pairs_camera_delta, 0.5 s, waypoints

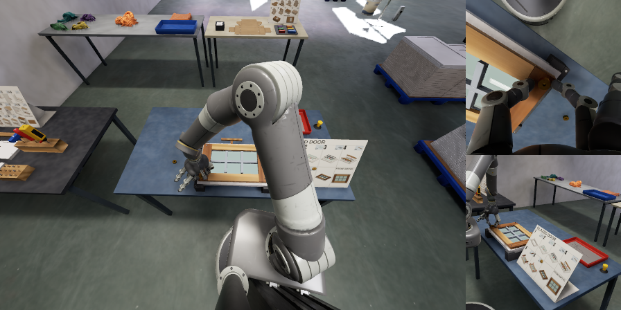R -168 108 833, 0 54 84, -88 40 -26, 31, tips 0 -29 176, 30 124 157, 0 26 178, -30 125 157. Base. Head 11 57. Camera 1679, 0 -54 -84

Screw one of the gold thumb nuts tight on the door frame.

position x=+0 y=+0 z=+0 rotation rx=+0.0 ry=-33.8 rz=-52.2 grip=-4 thumb thumb_x=+0 thumb_y=+3 thumb_z=+0 index index_x=+0 index_y=+0 index_z=+0 middle middle_x=+0 middle_y=-3 middle_z=+0 ring ring_x=+0 ring_y=+0 ring_z=+1 | base forward=+0 left=+0 turn_left=+0.0 | head pan=-0.1 tilt=+0.0
